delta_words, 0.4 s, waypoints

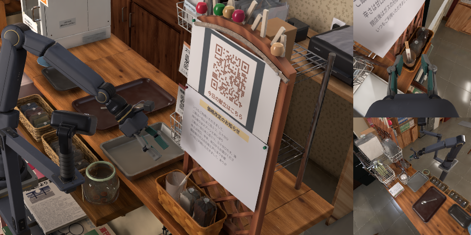R 15 1008 1234, 72 62 -31, -40 0 -92, 45. Camera 1224, 4 58 81, 100 -6 0

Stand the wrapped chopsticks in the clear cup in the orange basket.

R left 5 up 6 near 1 tipaway 0 close 1
